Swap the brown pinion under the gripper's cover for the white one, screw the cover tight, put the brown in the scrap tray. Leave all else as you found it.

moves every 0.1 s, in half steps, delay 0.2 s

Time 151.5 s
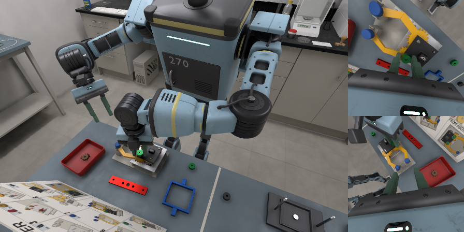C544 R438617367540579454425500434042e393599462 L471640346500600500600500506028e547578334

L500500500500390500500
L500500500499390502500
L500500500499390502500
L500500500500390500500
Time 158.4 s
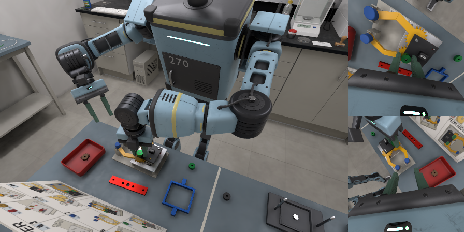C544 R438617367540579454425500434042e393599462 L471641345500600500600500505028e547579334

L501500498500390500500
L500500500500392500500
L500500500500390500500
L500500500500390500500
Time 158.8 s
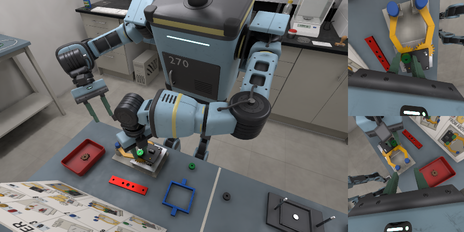C544 R438617367540579454425500434042e393599462 L471640345500600500563500578028e547581334

L500500500500388500500
L500500500500390500500
L500500500499390502500
L500500500500390500500
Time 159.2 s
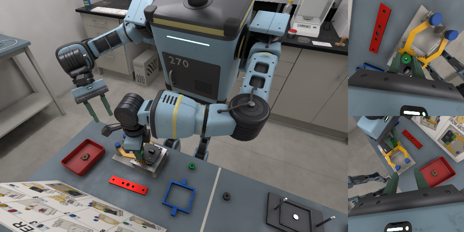C544 R438617367540579454425500434042e393599462 L471640345501600500484500599028e548583334

L500500500500390500500
L500500500500390500500
L500500500500390500500
L502500501500390500500
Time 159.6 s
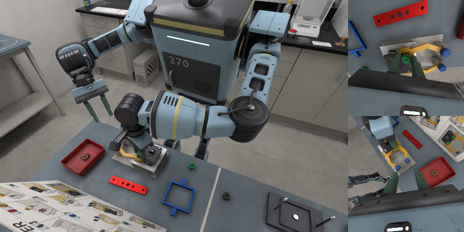C544 R438617367540579454425500434042e393599462 L471640345500600500416500555028e548585335

L499500502500388500500
L500500500500388500500
L500502500500390500500
L500500500500390500500
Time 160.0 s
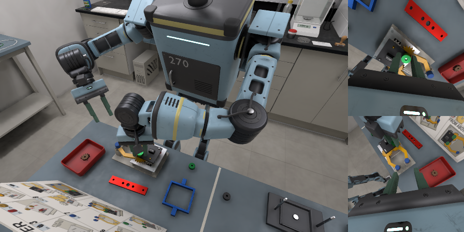C544 R438617367540579454425500434042e393599462 L471640345500600500401500484028e548588335

L500500500500398500500
L500500500500438500500
L499500502500478500500
hold
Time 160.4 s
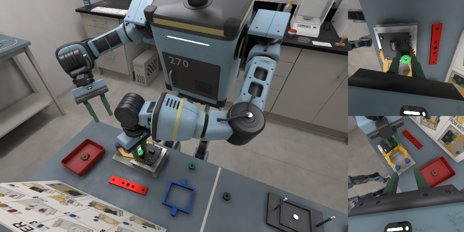C544 R438617367540579454425500434042e393599462 L471640345500600500448500415028e548591337

L500500500
L500500500500502500472
hold
hold
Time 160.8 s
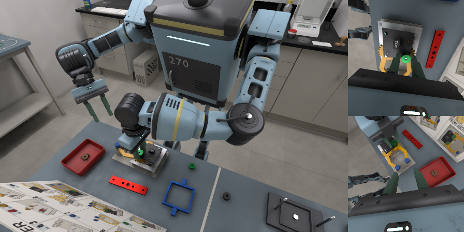C544 R438617367540579454425500434042e393599462 L471640345500600500452500412028e547591337

hold
L500500500500506500500
L500500500500544500500
L500500500500586500500
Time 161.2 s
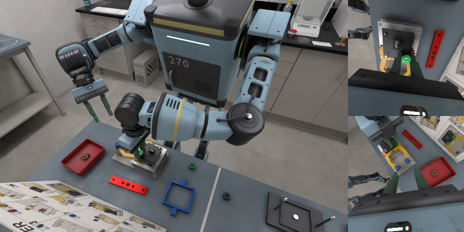C544 R438617367540579454425500434042e393599462 L471640345500600500450500413022e548591337

L500500500500604500500
L500500500500606500500
L500500500500606500500
L500500500500608500500
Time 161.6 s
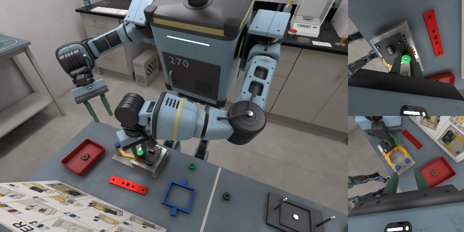C544 R438617367540579454425500434042e393599462 L471640346500600500406500467022e548588336

L500500500500608500500
L500500500500608500500
L500500500498608499500
L500500500498606499500
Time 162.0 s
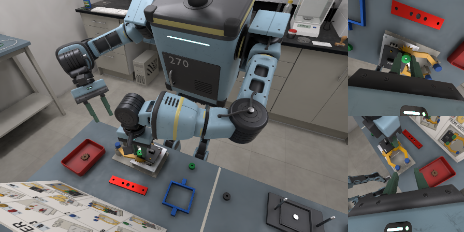C544 R438617367540579454425500434042e393599462 L471640346500600500407500538022e548586335

L500500500500608500500
L500500500500608500500
L500500500500608500500
L500500500500606500500
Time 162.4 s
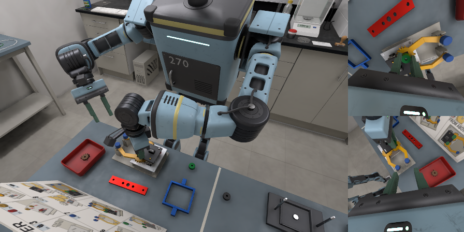C544 R438617367540579454425500434042e393599462 L471641346500600500473500596022e548583334

L500500500500608500500
L500500500498608499500
L500500500498606499500
L500500500500608500500
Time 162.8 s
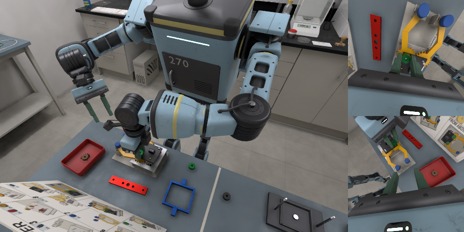C544 R438617367540579454425500434042e393599462 L471641345500600500542500591022e548582334

L500500500500608500500
L500500500500608500500
L500500500500608500500
L500500500500602500500
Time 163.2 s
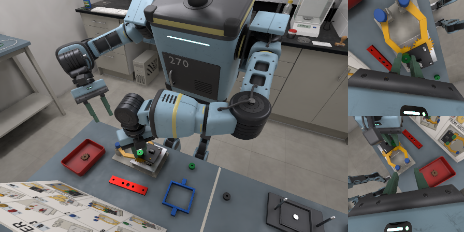C544 R438617367540579454425500434042e393599462 L471641345500600500597500523022e547580334

L500500500500566500500
hold
L500500500500506500500
hold
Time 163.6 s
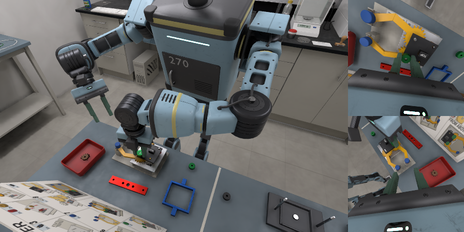C544 R438617367540579454425500434042e393599462 L471641345500600500597500476023e547579334

hold
L500500500500512500500
L500500500500520500510
L500500500500516500507
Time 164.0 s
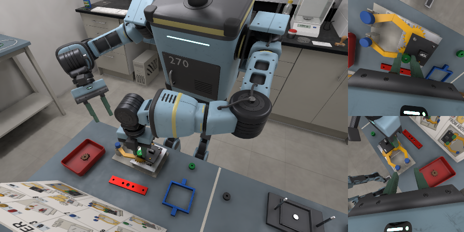C544 R438617367540579454425500434042e393599462 L471641345500600500596500472023e547579334

hold
hold
L500496500
L500478500500494500500
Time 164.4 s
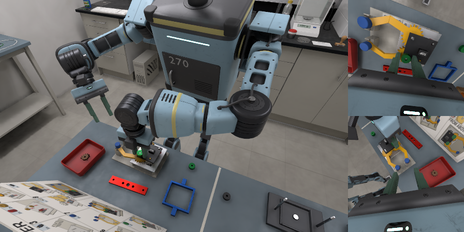C544 R438617367540579454425500434042e393599462 L471641345500600500594500466030e547579334

L504458501500486500500
L517456499500476500500
L531466496500468500503
L548480496500462500500
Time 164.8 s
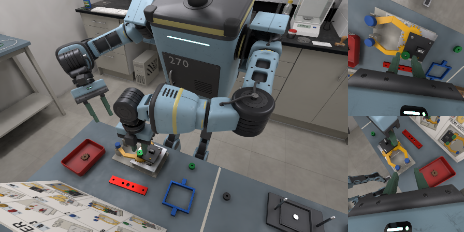C544 R438617367540579454425500434042e393599462 L473634345500600500597500475030e549575333

L559492493500462500500
L567500493500462500500e563494481
L567502493500462500500
L567500493501464498500
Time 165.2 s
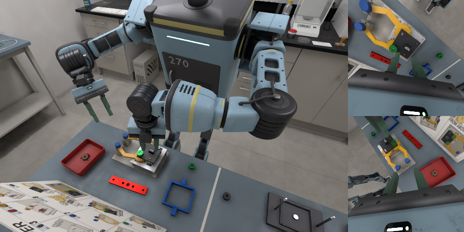C544 R438617367540579454425500434042e393599462 L485631344500600499600500504033e561574329

L568500495501464498503
L567500493500462500500
L567502493500462500500
L567502493503462499500
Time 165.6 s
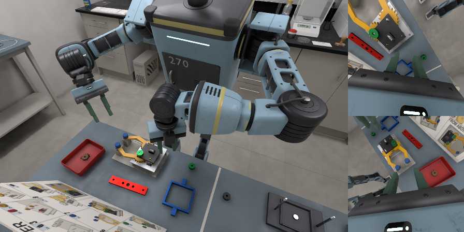C544 R438617367540579454425500434042e393599462 L500631343500600499595500532036e575574326

L564504494503462499500
L557510494500462500500
L545520496498464499503
L533536498501464498500
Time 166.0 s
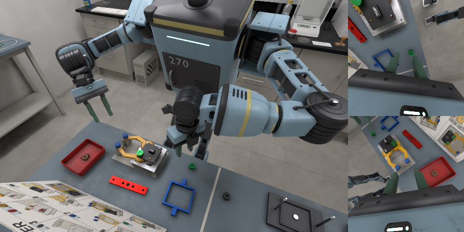C544 R438617367540579454425500434042e393599462 L512632341500600500584500555036e587574327

L521546497501464498500
L511548498500466500500
L504546498500472500500
L501536498500480500500
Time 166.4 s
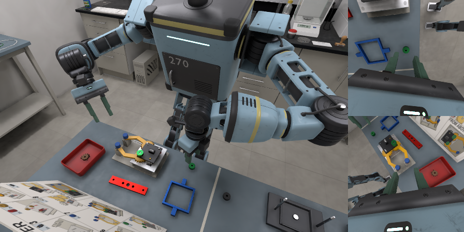C544 R438617367540579454425500434042e393599462 L518640341500600500565500576039e594578328

L500522500500488500500
hold
hold
hold
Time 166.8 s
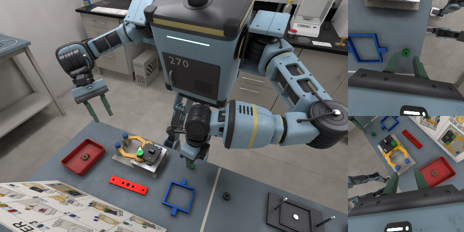C544 R438617367540579454425500434042e393599462 L519646341500600500555500584039e595582329

L500500500
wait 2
L500514500500500500495e497500501
L500528500500500500494
L500532500
L500530500
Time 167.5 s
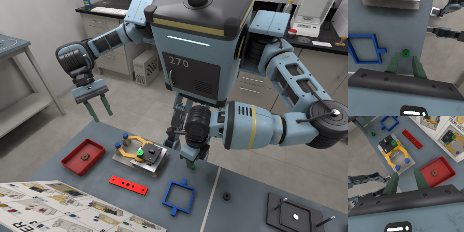C544 R438617367540579454425500434042e393599462 L519648341500600500555500584033e594582329

L501520498
L500512500
L500506500
hold
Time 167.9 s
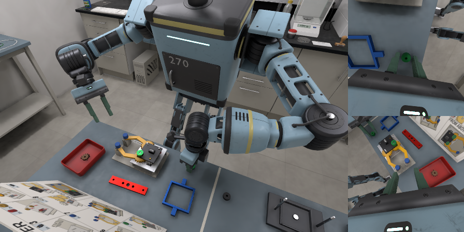C544 R438617367540579454425500434042e393599462 L519654341500600500555500584033e594585329

hold
L500500500500500500467
hold
hold
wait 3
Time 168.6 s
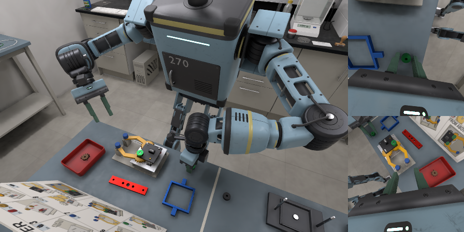C544 R438617367540579454425500434042e393599462 L519654341500600500555500584026e594585329

hold
hold
L500478500500484500500
L500454500500468500500
L499444502500464500500
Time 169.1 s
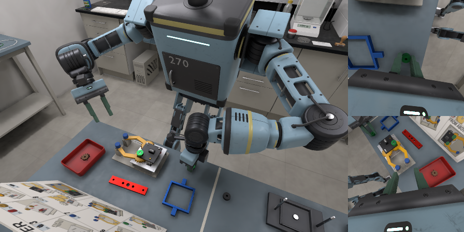C544 R438617367540579454425500434042e393599462 L519654341500600500555500584022e594585329

L499446502500464500500
L496450502500462500500
L493454503500462500500
L487460506500462500500
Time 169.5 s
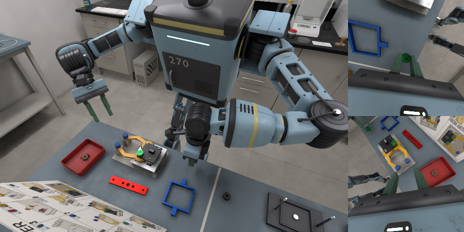C544 R438617367540579454425500434042e393599462 L518642341500600500529500596022e595581328

L480466508500462500500e477482495
L473474511500464500500
L468480515500464500500
L462488518500462500500
